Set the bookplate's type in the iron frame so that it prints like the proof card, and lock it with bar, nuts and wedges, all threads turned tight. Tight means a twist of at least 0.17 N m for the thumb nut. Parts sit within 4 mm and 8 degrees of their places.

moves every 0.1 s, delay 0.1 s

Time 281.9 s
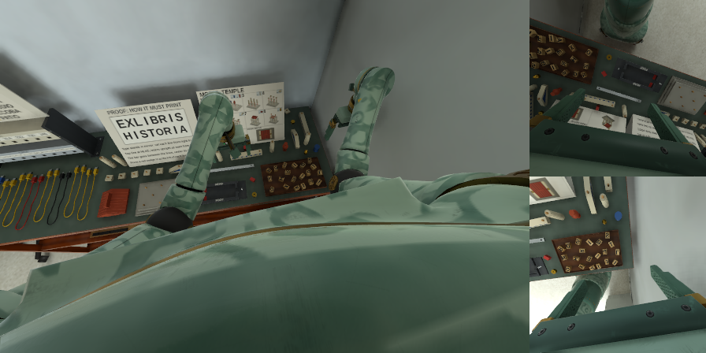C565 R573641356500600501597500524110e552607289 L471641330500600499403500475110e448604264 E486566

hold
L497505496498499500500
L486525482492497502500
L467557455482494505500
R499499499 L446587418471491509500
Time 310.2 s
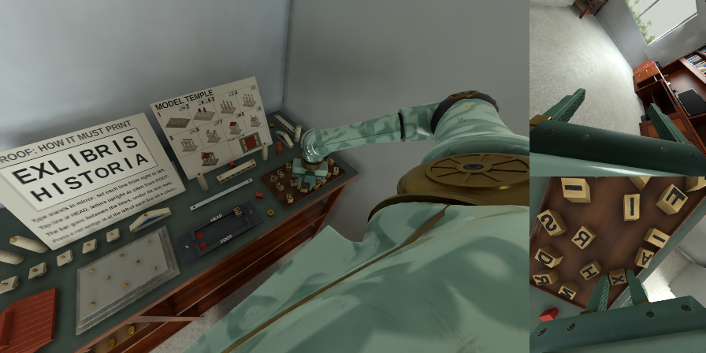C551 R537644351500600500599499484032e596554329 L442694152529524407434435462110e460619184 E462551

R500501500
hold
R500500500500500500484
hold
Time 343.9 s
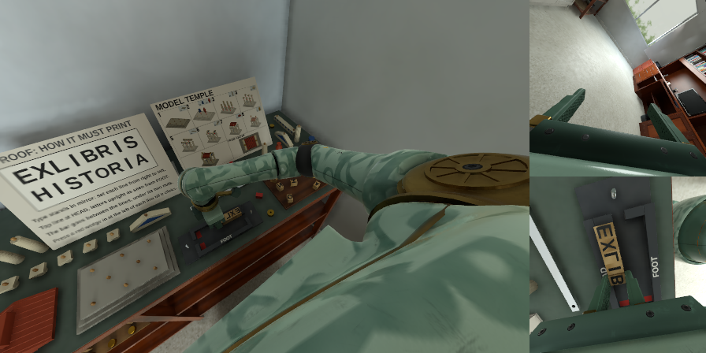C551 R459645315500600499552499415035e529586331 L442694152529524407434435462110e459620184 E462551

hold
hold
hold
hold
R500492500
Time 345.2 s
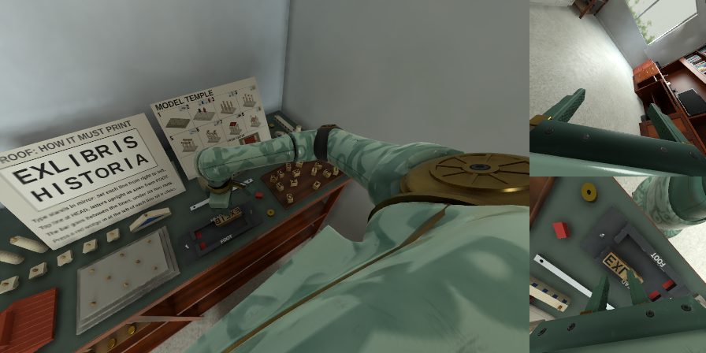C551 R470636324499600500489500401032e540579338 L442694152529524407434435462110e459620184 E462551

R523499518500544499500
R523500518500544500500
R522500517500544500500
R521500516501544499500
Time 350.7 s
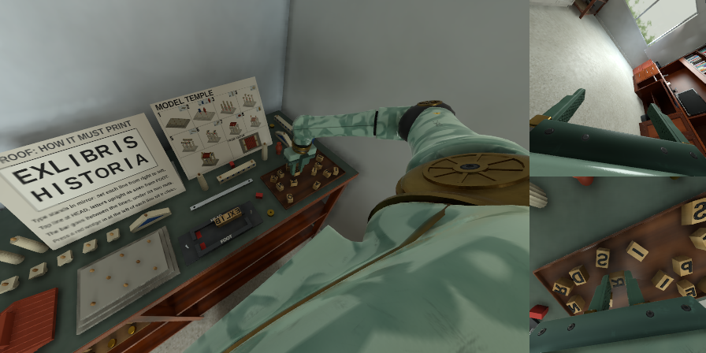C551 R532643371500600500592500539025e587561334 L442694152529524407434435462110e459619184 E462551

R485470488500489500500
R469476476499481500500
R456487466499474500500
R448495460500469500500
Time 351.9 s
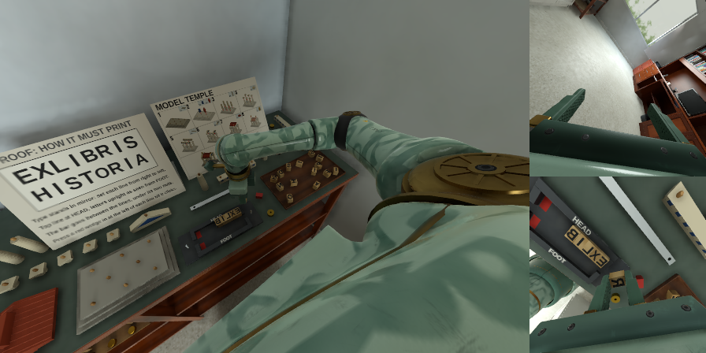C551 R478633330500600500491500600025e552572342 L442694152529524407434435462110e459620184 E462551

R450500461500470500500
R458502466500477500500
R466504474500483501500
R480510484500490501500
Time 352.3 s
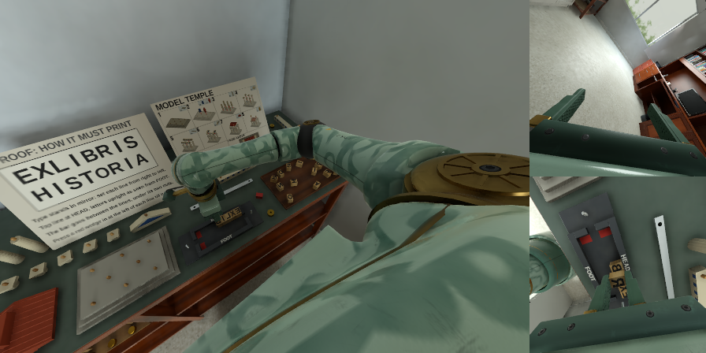C551 R459633315501600500453500589025e529575338 L442694152529524407434435462110e459620184 E462551

R492513493500495501500
R499510498
hold
hold
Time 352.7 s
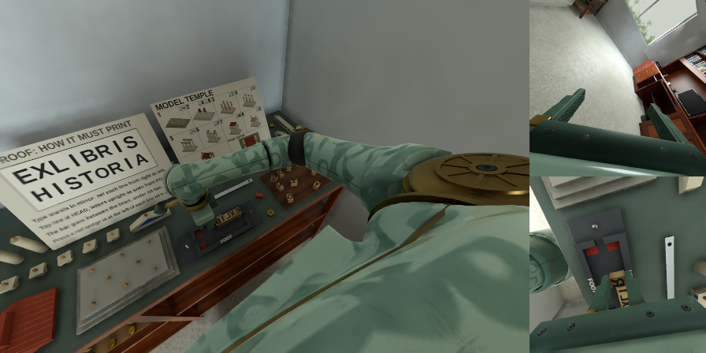C551 R455637312500600500447500585025e523579334 L442694152529524407434435462110e459619184 E462551

hold
R502506501
R503512502
R503515502
R501513501
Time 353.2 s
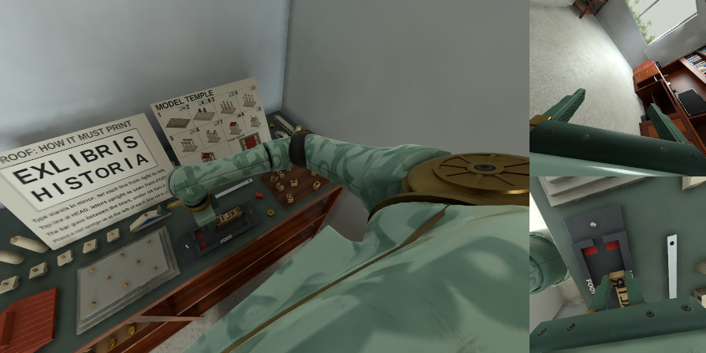C551 R456640312500600500447500585025e524580334 L442694152529524407434435462110e459620184 E462551

R501510501500501500500
R501506501
R501503502500500500500
R501501502
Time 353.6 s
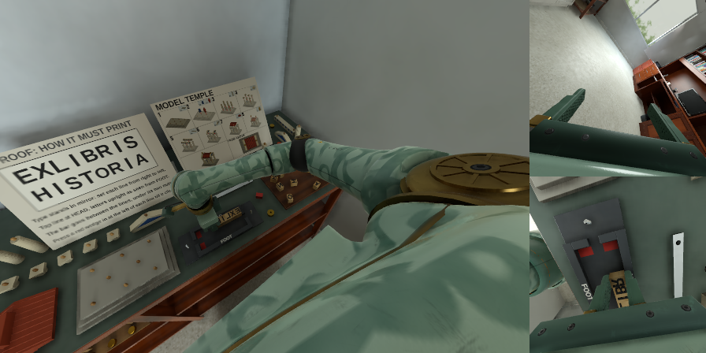C551 R456644313500600500448500586025e525582332 L442694152529524407434435462110e459620184 E462551

R501500502
hold
hold
R500500501500500500510
R500500501500500500507
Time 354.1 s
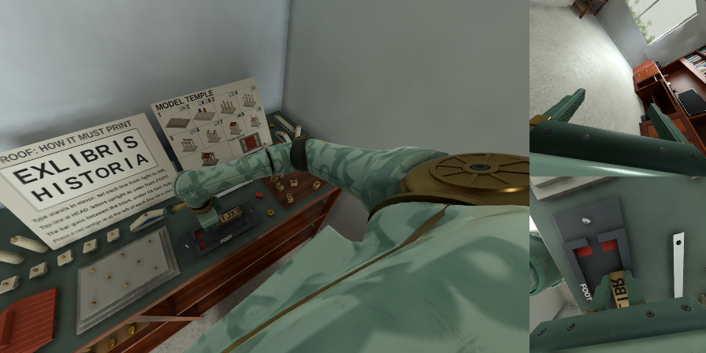C551 R456645313500600500448500585025e525583333 L442694152529524407434435462110e459620184 E462551

hold
hold
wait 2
R500491500
R502482502
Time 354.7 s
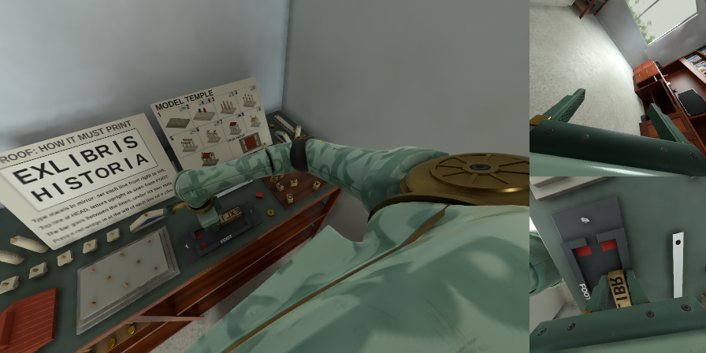C551 R456645313500600499448500585032e525583333 L442694152529524407434435462110e459620184 E462551

R511477510500498500500
R523479520500496500500
R537487532500493500500
R548495541500491499500
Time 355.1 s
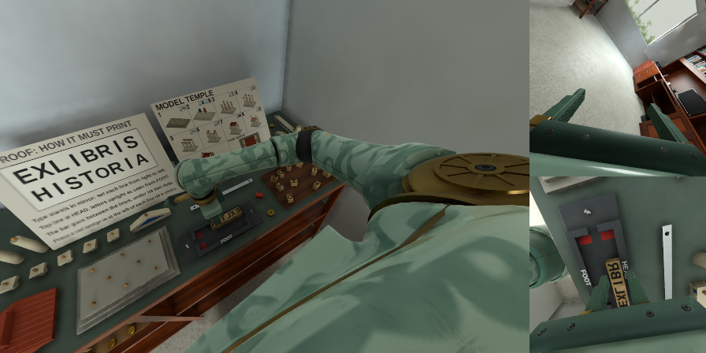C551 R461637317500600500445500584032e530578337 L442694152529524407434435462110e459620184 E462551

R553500545500489499500
R554500546500488500500
R554500545500487500500
R553500546500487500500
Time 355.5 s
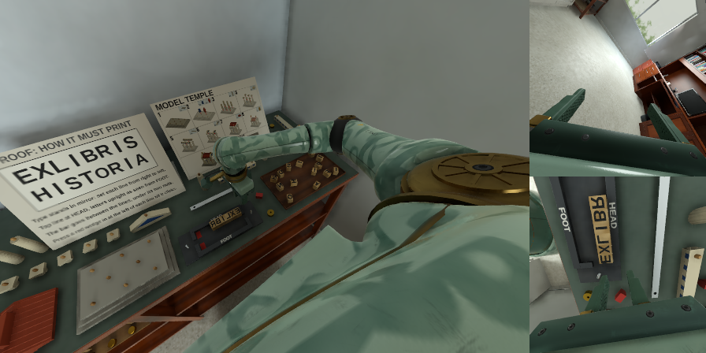C551 R481636335500600500433500575032e553574341 L442694152529524407434435462110e459620184 E462551

R554500546500487499500
R554500546500487499500
R553500545500487500500
R553500546500487500500
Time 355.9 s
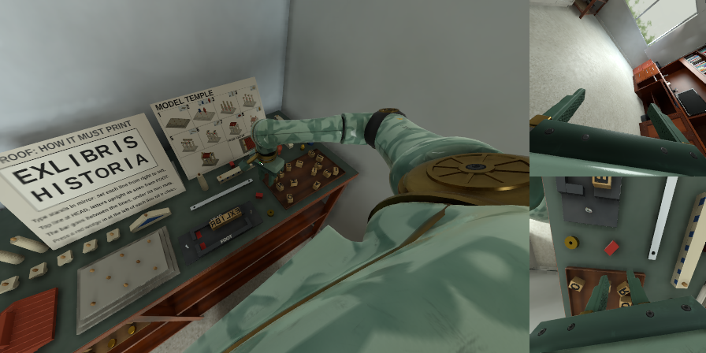C551 R503636354500600500421500561032e573568339 L442694152529524407434435462110e459620184 E462551

R552500545500488500500
R551500544500489500500
R545500538500491500500
R537501532500493500500
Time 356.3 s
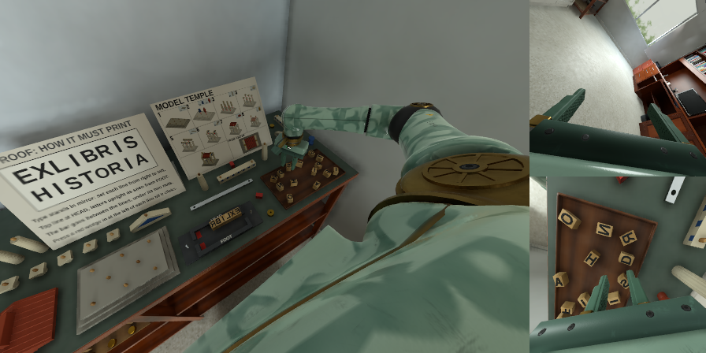C551 R525636373500600499412500547032e584563335 L442694152529524407434435462110e459620184 E462551

R524506520
R512509510501498499500
R504507503
hold
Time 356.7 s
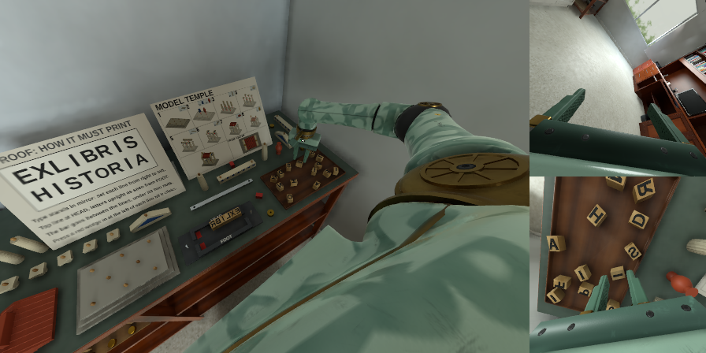C551 R536638383500600499409500541032e586563335 L442694152529524407434435462110e459620184 E462551

hold
hold
R500505499500499500500
R499511499
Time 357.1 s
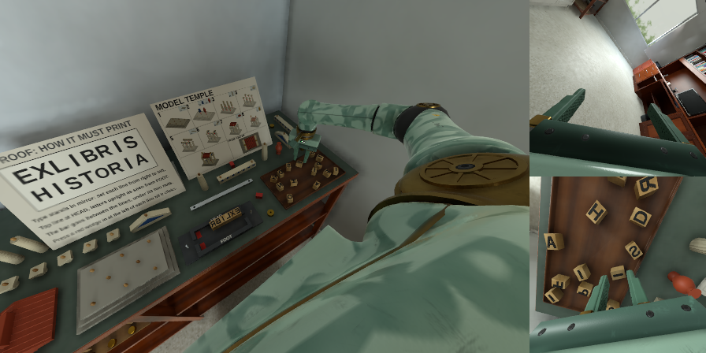C551 R537639383500600500408500540032e585563335 L442694152529524407434435462110e459620184 E462551

R499514500
R500513500
R501510500
R500507499
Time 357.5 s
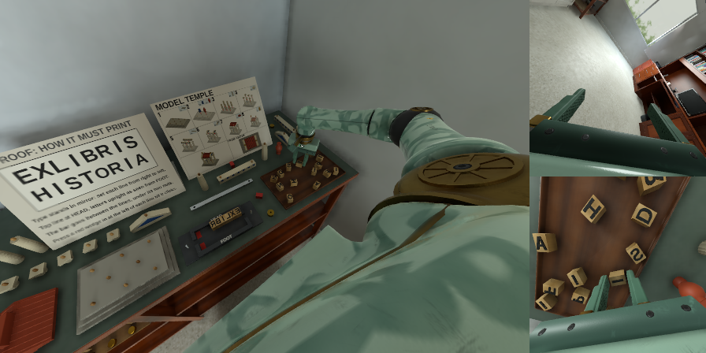C551 R537644383500600500408500540032e584565335 L442694152529524407434435462110e459619184 E462551

hold
R500501500
hold
R500500500500500501484
hold
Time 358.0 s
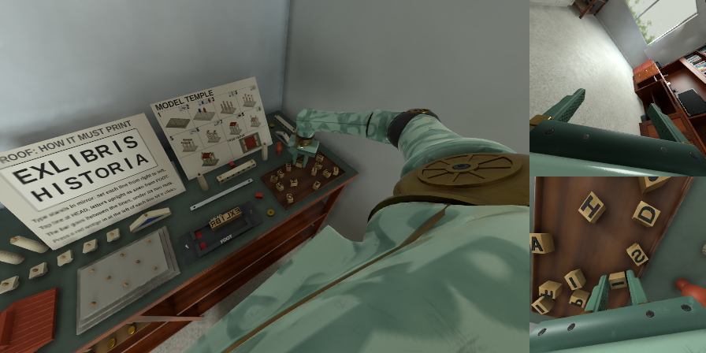C551 R537646383500600500408500540032e584566335 L442694152529524407434435462110e459620184 E462551

R500499500500500500500
hold
hold
hold
R500492499
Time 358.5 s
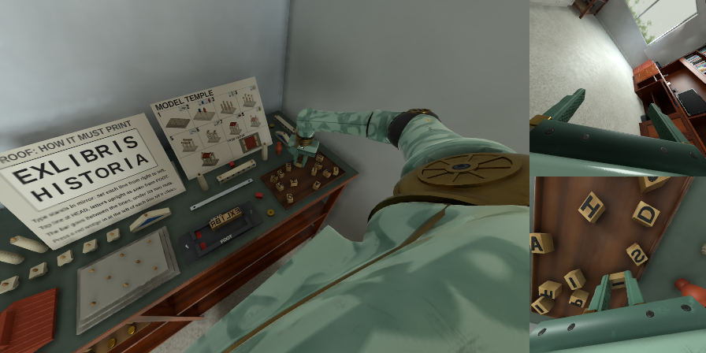C551 R537646383500600500408500540025e584566334 L442694152529524407434435462110e459620184 E462551

R499482499
R493472494500501500500
R485469487500503500500
R470476475500506500500
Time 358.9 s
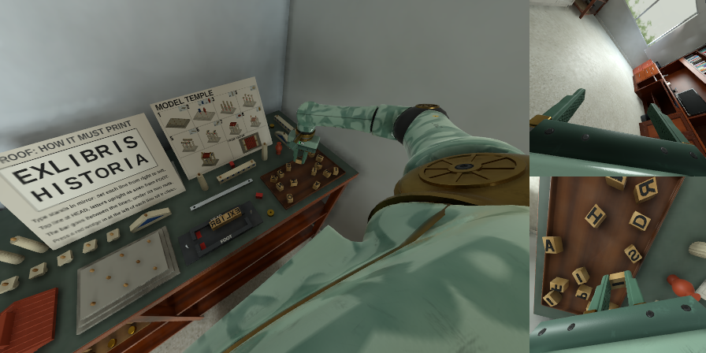C551 R534637382500600500409500541025e585563334 L442694152529524407434435462110e459620184 E462551

R458488464500508500500
R450495457499509500500
R448498455499510500500
R448499455500511500500
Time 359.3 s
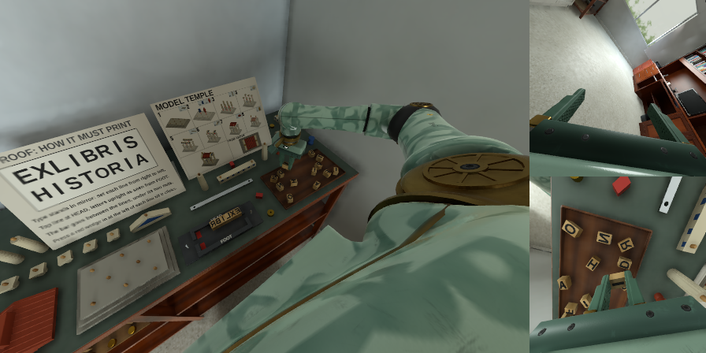C551 R517633367500600500414500551025e583563336 L442694152529524407434435462110e459620184 E462551

R447500455500512500500
R448500456500513500500
R448500455500513500500
R448499455500512500500
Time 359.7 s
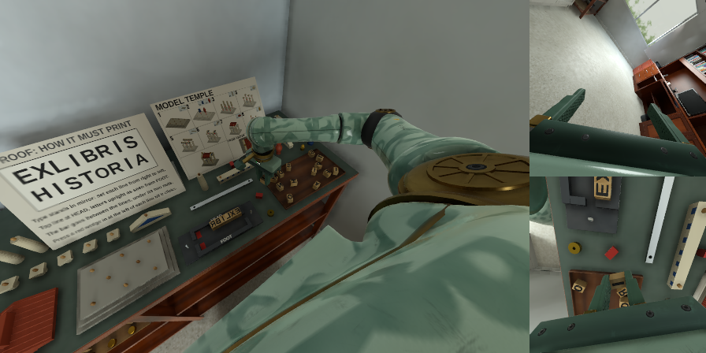C551 R495633348500600500424500565025e569569340 L442694152529524407434435462110e459619184 E462551

R449499456500512500500
R449499455500512500500
R448499455500511501500
R449499456500510501500
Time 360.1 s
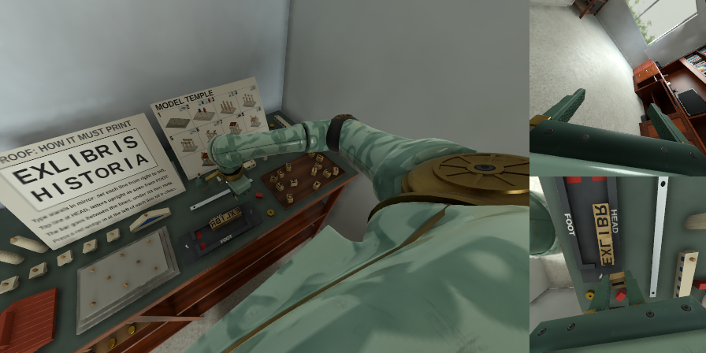C551 R474633329501600500436500577025e548574341 L442694152529524407434435462110e459620184 E462551

R452500458500509501500
R458502463500508500500
R467505471500506500500
R481510483
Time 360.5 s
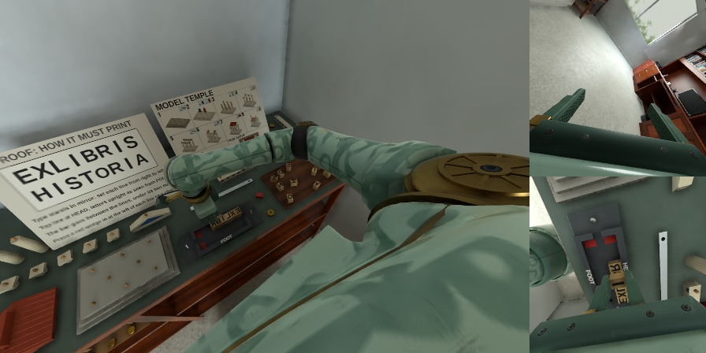C551 R455633313501600500446500584025e525576336 L442694152529524407434435462110e459620184 E462551

R493512493499501501500
R499509499
hold
hold
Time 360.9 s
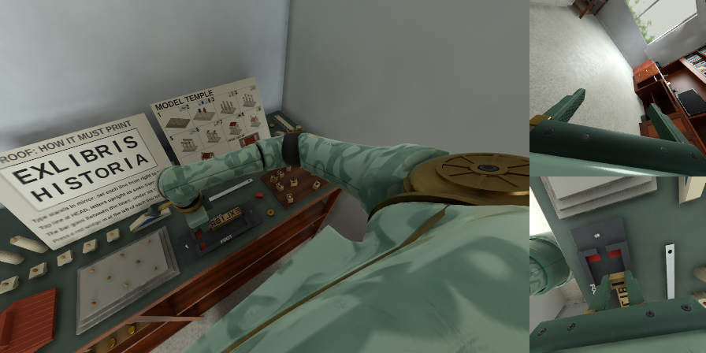C551 R452637310500600499447501585025e520578333 L442694152529524407434435462110e459619184 E462551

hold
R501506500
R501513500500501500500
R501516499
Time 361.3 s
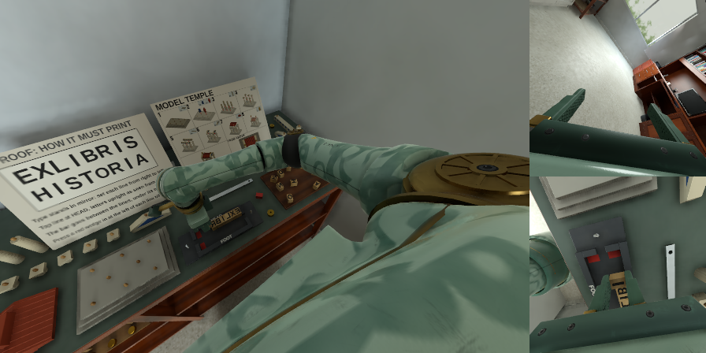C551 R452639310500600499447501585025e520579333 L442694152529524407434435462110e459619184 E462551

R501514500
R501509501
R501506502
R501503502
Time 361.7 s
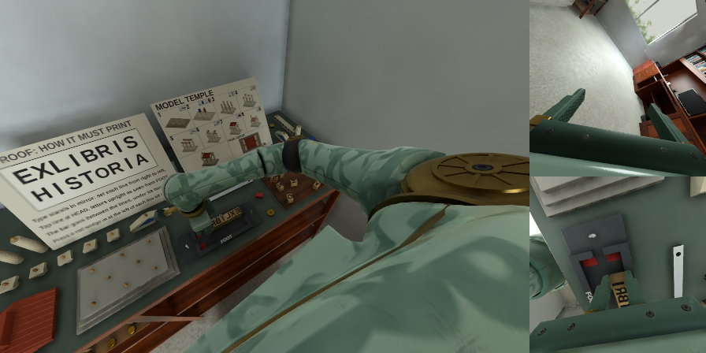C551 R452644310500600499448501585025e520582331 L442694152529524407434435462110e459620184 E462551

R501501502
R501500502
hold
R501500502501500500500
hold
R501500502501500500510
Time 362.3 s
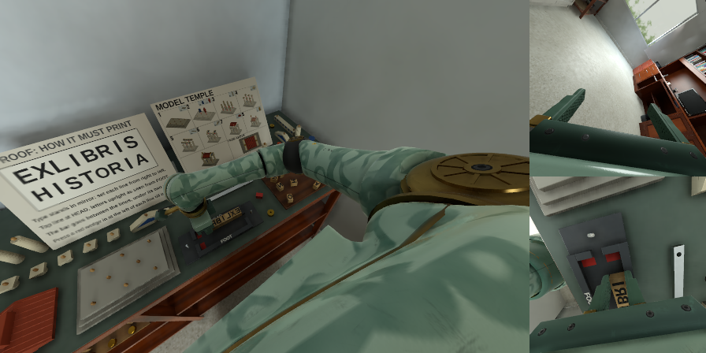C551 R452645311500600499448501585025e521582331 L442694152529524407434435462110e459620184 E462551

R501500502501500500507
hold
hold
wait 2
R500491500
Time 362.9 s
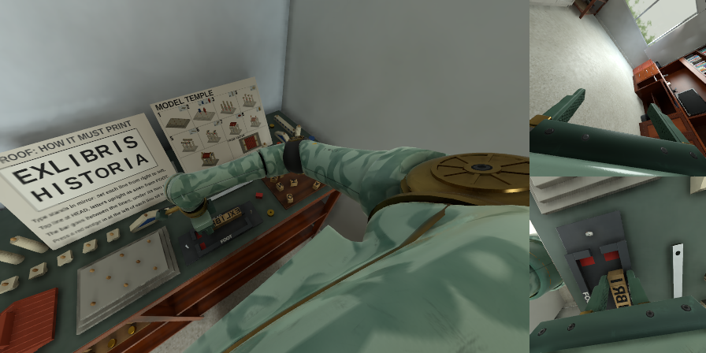C551 R452645311500600500448500585032e521582331 L442694152529524407434435462110e459620184 E462551

R501483501
R510478509
R522479519500501500500
R536486532
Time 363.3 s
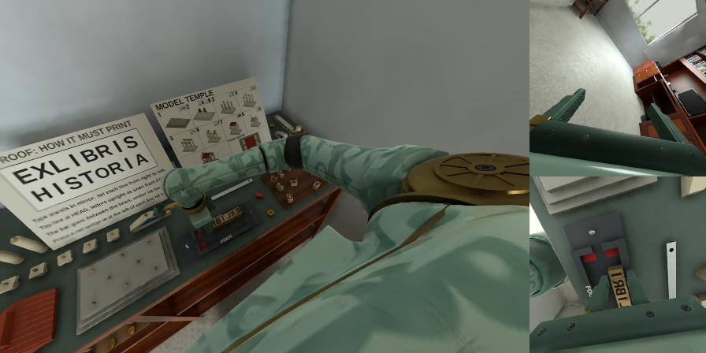C551 R454639312500600500448500585032e523579334 L442694152529524407434435462110e459620184 E462551

R546495541499501499500
R552500545499502499500
R552500545e557494507
R553500546500502500500
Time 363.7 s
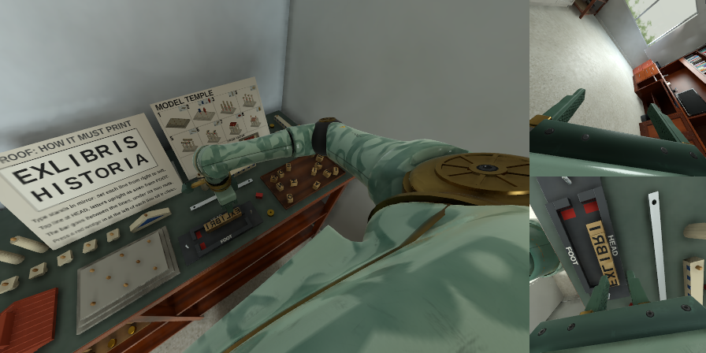C551 R471636328500600500449500586032e542575340 L442694152529524407434435462110e459619184 E462551

R553500546500502500500
R553500546500502499500
R552500546500502499500
R552500546
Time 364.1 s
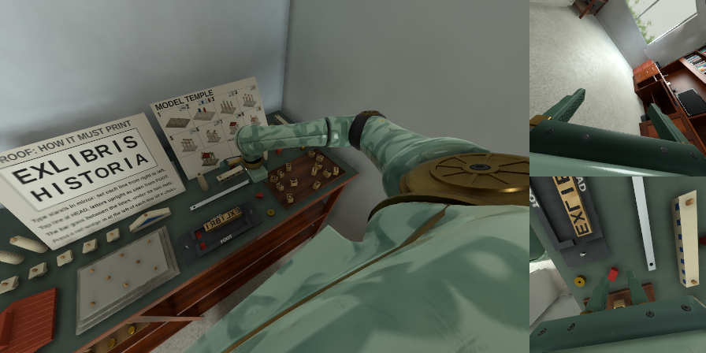C551 R493635347500600500452500587032e564570340 L442694152529524407434435462110e460619184 E462551

R552500545500502500500
R553500546
R553500546500502500500
R552500546
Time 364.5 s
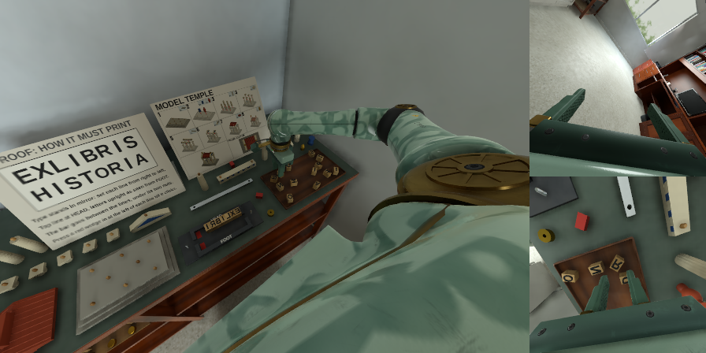C551 R514636366500600499454501589032e579565337 L442694152529524407434435462110e460619184 E462551

R551500545501502500500
R551500545
R550500543
R543500538500501499500
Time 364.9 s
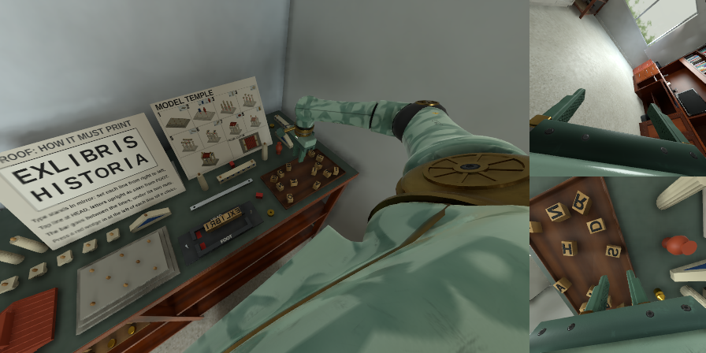C551 R536636386500600499456500590032e585562335 L442694152529524407434435462110e460619184 E462551

R534501530
R521506520501501500500
R511510510
R503508503
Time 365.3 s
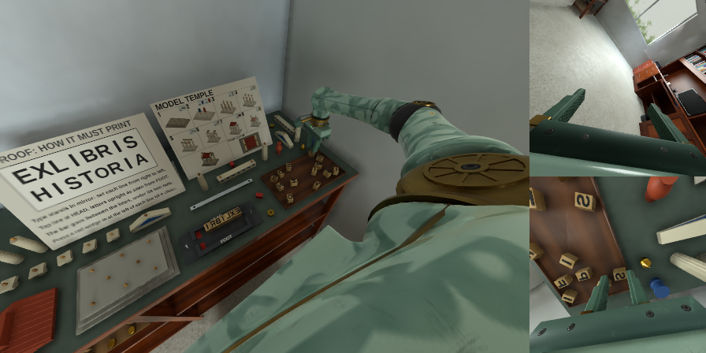C551 R551636399500600499457500590032e582563336 L442694152529524407434435462110e460619184 E462551

hold
hold
R499500499
hold
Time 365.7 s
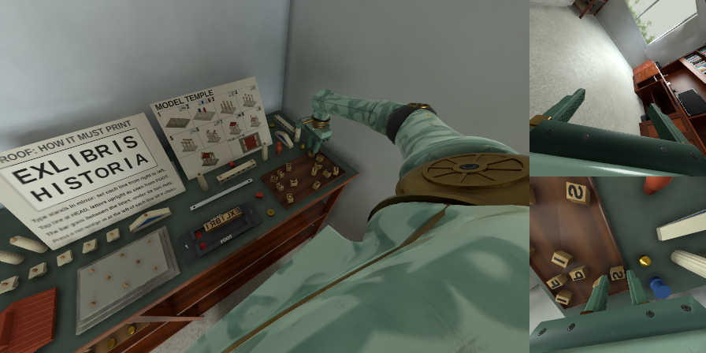C551 R552639400500600500457500590032e581564336 L442694152529524407434435462110e460619184 E462551

hold
R500504500
R501509500
R501512499
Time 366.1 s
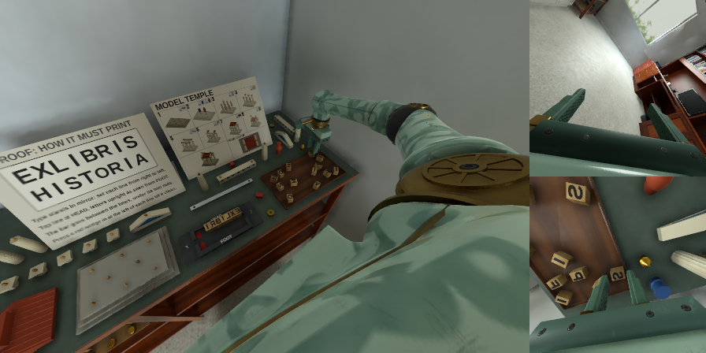C551 R552639400500600500457500590032e581564336 L442694152529524407434435462110e460619184 E462551

R500512499
R500510499
R500507500
R499504500
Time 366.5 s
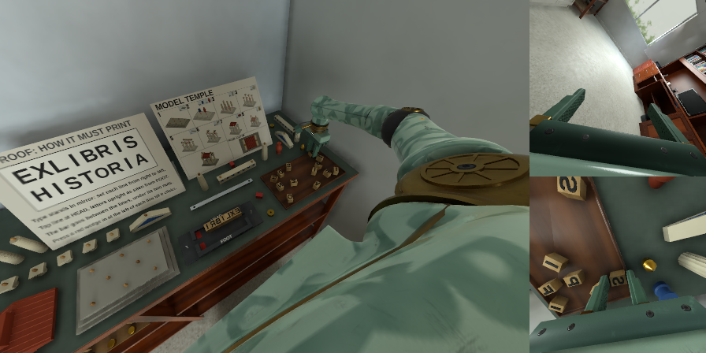C551 R552644399500600500457500590032e580567336 L442694152529524407434435462110e460619184 E462551

hold
hold
R501499500500500500484
hold
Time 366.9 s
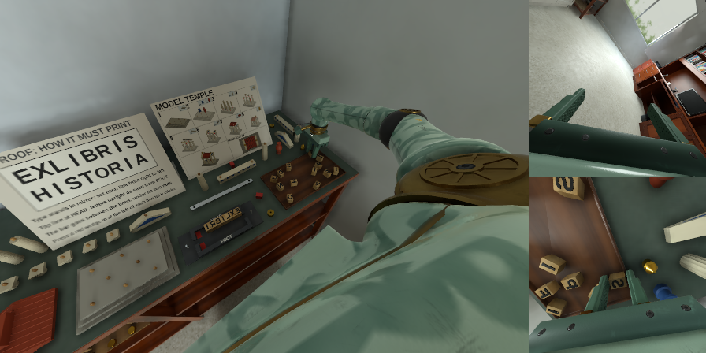C551 R552645399500600500457500590032e579567336 L442694152529524407434435462110e460619184 E462551

hold
hold
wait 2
R500492500
R499483499
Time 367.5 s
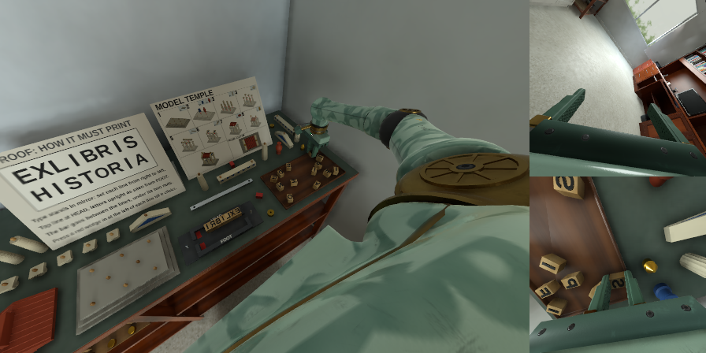C551 R552645400500600500457500591025e579567336 L442694152529524407434435462110e460619184 E462551

R493473494
R485469487
R471477474499499500500
R458488463499498500500
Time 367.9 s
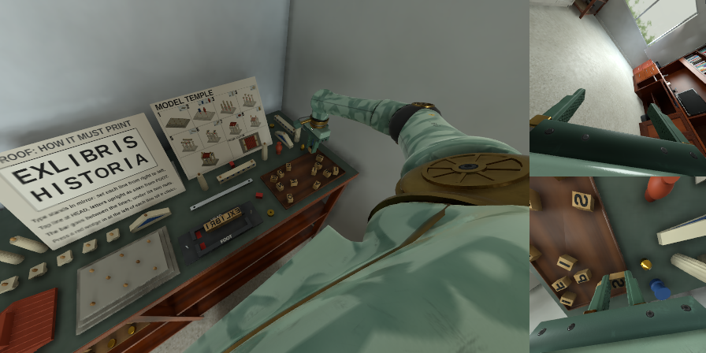C551 R549636397500600501457499591025e584563336 L442694152529524407434435462110e459619184 E462551

R451496457e500497501
R450499455500499500500
R449499454500498500500
R448500454
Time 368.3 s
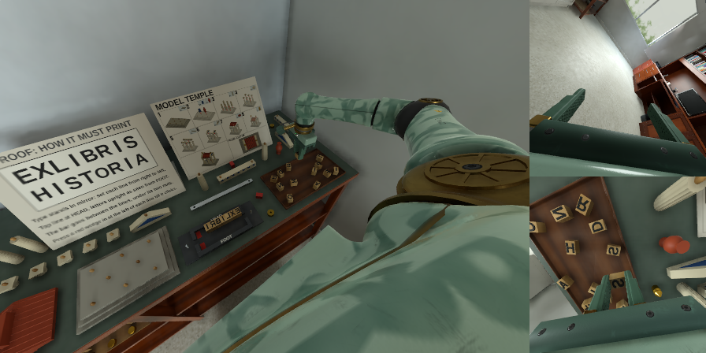C551 R531633381500600501456500590025e585561336 L442694152529524407434435462110e460619184 E462551

R447500454499498500500
R448500454
R449500455499498500500
R449499455500498501500
